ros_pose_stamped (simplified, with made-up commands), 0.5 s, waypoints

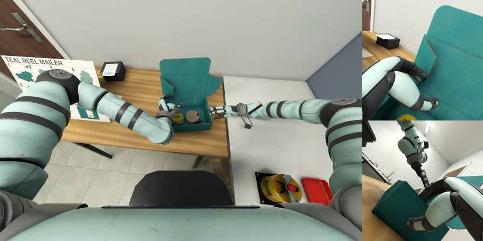R 447 -165 64, 1 79 -62, -4 62 79, 45, tips 13 11 104, 17 69 106, 3 69 106. L 472 25 155, 66 -62 -42, -68 -73 0, 44, tips 13 -10 104, 18 -67 106, 4 -67 105. Base. Head 0 53. Camera 122 -1 580, 50 0 -87, 0 -100 0
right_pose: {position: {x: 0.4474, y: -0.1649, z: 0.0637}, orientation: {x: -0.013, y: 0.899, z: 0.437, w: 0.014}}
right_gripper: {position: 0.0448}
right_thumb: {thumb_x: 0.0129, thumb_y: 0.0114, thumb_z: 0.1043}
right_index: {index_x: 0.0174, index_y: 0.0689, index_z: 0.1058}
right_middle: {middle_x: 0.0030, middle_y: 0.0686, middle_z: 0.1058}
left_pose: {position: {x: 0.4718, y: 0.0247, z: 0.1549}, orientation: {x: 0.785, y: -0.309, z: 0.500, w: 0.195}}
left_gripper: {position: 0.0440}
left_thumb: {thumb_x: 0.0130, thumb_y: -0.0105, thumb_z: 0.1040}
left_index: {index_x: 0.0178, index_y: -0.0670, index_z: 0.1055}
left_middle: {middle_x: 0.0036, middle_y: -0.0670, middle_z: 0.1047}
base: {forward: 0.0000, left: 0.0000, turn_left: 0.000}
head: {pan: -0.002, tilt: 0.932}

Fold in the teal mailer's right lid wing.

right_pose: {position: {x: 0.4474, y: -0.1642, z: 0.0530}, orientation: {x: -0.012, y: 0.906, z: 0.423, w: 0.013}}
right_gripper: {position: 0.0290}
right_thumb: {thumb_x: 0.0128, thumb_y: 0.0111, thumb_z: 0.1043}
right_index: {index_x: 0.0176, index_y: 0.0508, index_z: 0.1028}
right_middle: {middle_x: 0.0032, middle_y: 0.0545, middle_z: 0.1031}
left_pose: {position: {x: 0.4199, y: 0.0608, z: 0.1529}, orientation: {x: 0.781, y: -0.321, z: 0.497, w: 0.201}}
left_gripper: {position: 0.0447}
left_index: {index_x: 0.0175, index_y: -0.0677, index_z: 0.1053}
left_middle: {middle_x: 0.0037, middle_y: -0.0675, middle_z: 0.1045}
base: {forward: 0.0000, left: 0.0001, turn_left: 0.000}
head: {pan: -0.010, tilt: 0.932}
